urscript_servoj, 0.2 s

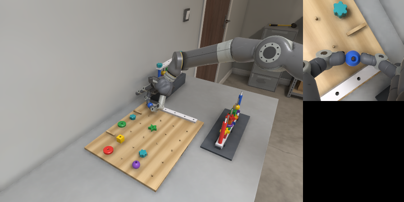R joints 29 79 17 37 0 61 -15, 874 -212 46, 42 33 -84, 76 -63 13, 24, tips 0 -26 157, 30 107 171, 0 22 159, -30 101 174. Torso joints 779. Base. Camera 469 536 595, 40 -76 -52, -88 -47 1
servoj([0.5068, 1.3749, 0.2995, 0.6386, -0.0075, 1.0692, -0.2606])
rq_move(215)
set_thumb([0.000, -0.026, 0.157])
set_index([0.030, 0.107, 0.171])
set_middle([0.000, 0.022, 0.159])
set_ring([-0.030, 0.101, 0.174])
set_torso([0.779])
set_base([0.000, 0.000, 0.0000])

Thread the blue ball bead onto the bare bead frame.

servoj([0.5717, 1.2422, 0.3599, 0.8550, -0.0242, 0.9929, -0.2548])
rq_move(239)
set_thumb([0.000, -0.021, 0.155])
set_index([0.030, 0.108, 0.170])
set_middle([0.000, 0.013, 0.156])
set_torso([0.778])
